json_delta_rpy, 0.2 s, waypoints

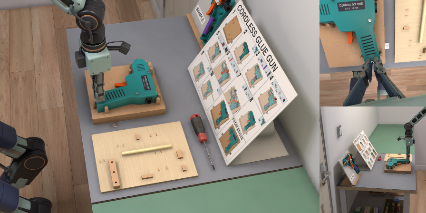R 408 -71 902, 0 0 -100, 17 -99 0, 7. Base. Camera 338 -1027 1880, 17 66 -73, 97 -23 3

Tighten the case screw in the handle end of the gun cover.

{"arm": {"rotation": {"roll": 0.0, "pitch": 0.0, "yaw": -1.5}, "grip": 0.00}, "base": {"forward": 0.1, "left": 0.1, "turn_left": 0.0}}
